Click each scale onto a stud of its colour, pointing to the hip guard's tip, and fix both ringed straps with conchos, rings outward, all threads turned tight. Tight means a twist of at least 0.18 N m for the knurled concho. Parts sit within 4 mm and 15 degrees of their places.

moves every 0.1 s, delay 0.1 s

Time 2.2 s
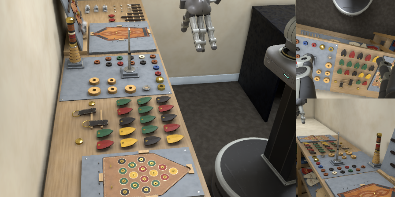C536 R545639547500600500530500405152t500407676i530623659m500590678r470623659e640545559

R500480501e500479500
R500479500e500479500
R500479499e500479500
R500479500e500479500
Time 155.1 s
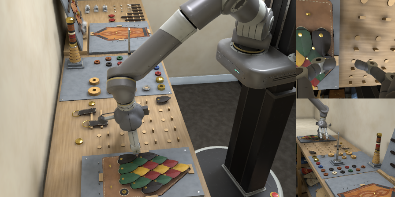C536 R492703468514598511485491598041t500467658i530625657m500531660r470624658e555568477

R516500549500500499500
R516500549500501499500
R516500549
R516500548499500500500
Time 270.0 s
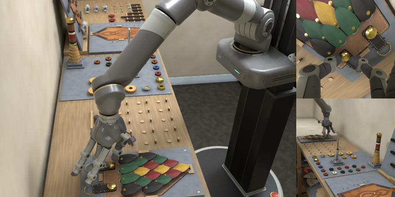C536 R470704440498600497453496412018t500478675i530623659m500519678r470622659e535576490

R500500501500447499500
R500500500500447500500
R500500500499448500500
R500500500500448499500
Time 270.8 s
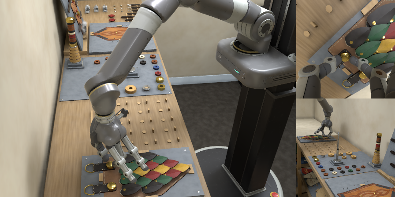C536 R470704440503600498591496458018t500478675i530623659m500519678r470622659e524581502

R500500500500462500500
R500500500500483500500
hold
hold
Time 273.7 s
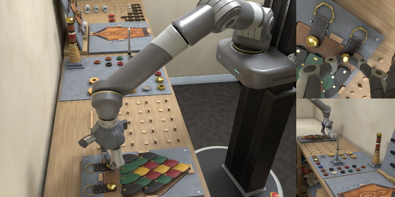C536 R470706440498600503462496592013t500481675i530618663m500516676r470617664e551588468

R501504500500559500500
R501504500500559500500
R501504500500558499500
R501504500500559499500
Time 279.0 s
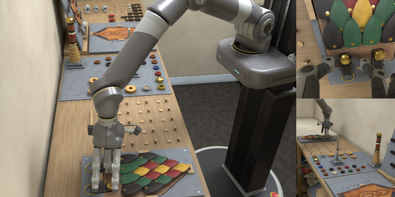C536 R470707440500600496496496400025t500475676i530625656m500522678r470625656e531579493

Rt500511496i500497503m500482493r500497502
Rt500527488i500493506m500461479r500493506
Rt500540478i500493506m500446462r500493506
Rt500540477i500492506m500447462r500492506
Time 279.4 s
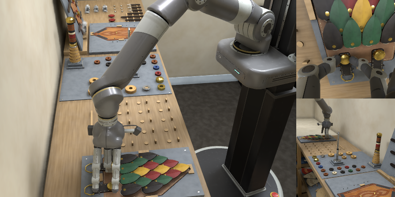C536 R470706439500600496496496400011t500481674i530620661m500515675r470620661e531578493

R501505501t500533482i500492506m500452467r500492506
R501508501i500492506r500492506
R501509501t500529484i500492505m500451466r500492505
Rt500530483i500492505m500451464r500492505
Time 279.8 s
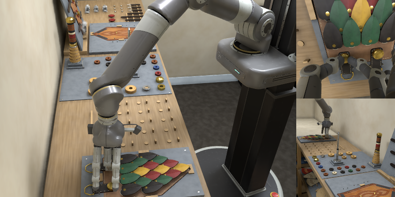C536 R470706440499600496496496400006t500485672i530611668m500515676r470610668e531578493

Ri500492505m500450464r500492505
Rt500531482i500492505m500450463r500492505
Ri500492504r500492504
R501509501500507499500
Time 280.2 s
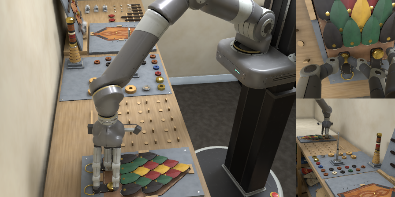C536 R470706440499600496496496400006t500485672i530601674m500515676r470600674e531578493

R501509501500525499500i500496502r500495502
R502509501500540500500i500496502r500497501
R502509501501545500500
R502509501501546499500
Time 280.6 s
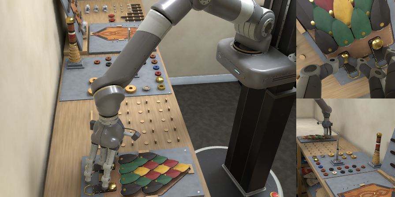C536 R470706440497600496449495414006t500485672i530595676m500515676r470595676e535577489

R502509501500546499500
R502509501500546499500
R502509501501546499500
R502509501501544499500
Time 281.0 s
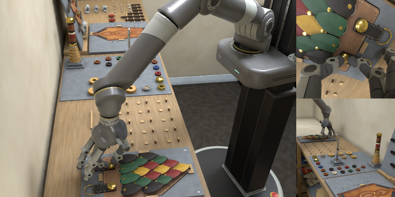C536 R470706440496600498406496467006t500485672i530595677m500515676r470595676e540578483

R503509501501540500500
R503509501501537499500
R503509501500535499500e510511484
R503509501500535499500e510511484
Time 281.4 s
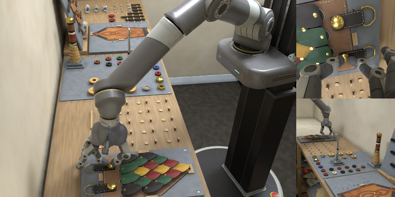C536 R469706440495600500403495522006t500485672i530595677m500515676r470595676e545580477

R503509501501536499500e508512486
R503509501501530499500
R504509501500517499500
hold
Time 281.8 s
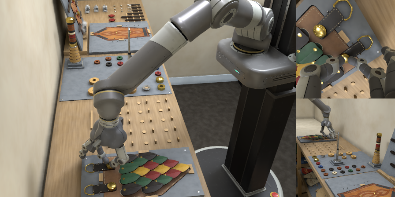C536 R469706440495600502418495558006t500486672i530595677m500515676r470595676e548583473

hold
R502505500t500530483m500449463
R502502500t500524488i500505497m500457472r500505498
R502501500t500507498i500517491m500480491r500518490
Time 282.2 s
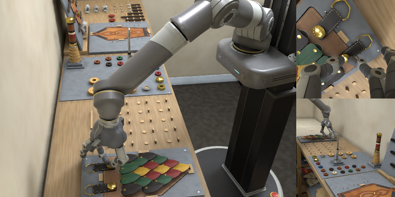C536 R469706440496600502419496558006t500486672i530595676m500515676r470596676e548583473

Rt500491503i500523486m500504500r500523487
R501500500t500487504i500521486m500510502r500520487
R501499500t500485504i500513490m500511502r500514489
R500496500t500486503i500509493m500509502r500506495
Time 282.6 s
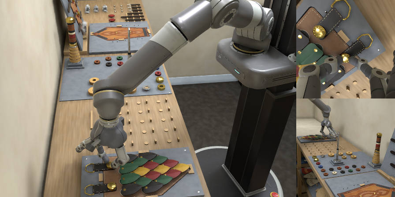C536 R470706440497600502419496559023t500476675i530620661m500523678r470619662e548583473

R500490501t500495501m500503500
R500480501t500501500m500499500r500505496
R501469500m500499500r500502498
R505460501t500502500
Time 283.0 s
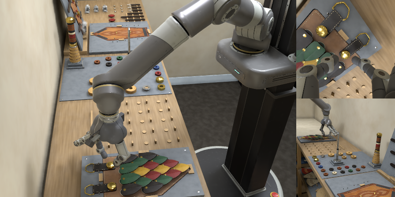C536 R470697440496600502419496559029t500472676i530623658m500525678r470624658e550578474

R511455501i500502498r500502498
R516455502
R519458503
R517465502501500499500
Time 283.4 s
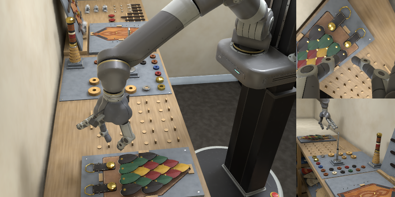C536 R476678441496600501420496559029t500473676i530623659m500525678r470623659e558564479

R513474502
R506487501
hold
R500501500
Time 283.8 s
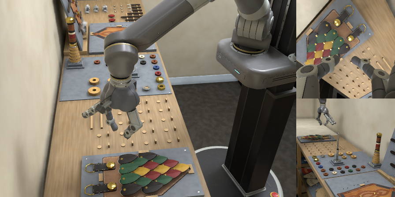C536 R480671441497600502420496559029t500473676i530623659m500525678r470623659e562560481

hold
hold
hold
hold
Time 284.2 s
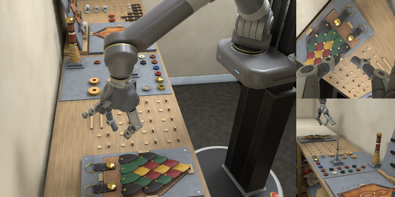C536 R480671441497600502419496559029t500473676i530623659m500525678r470623659e562560481

hold
hold
hold
hold
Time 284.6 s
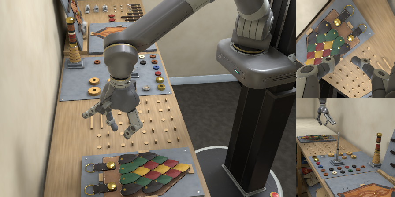C536 R480671441497600502419496559029t500473676i530623659m500525678r470623659e562560481

done
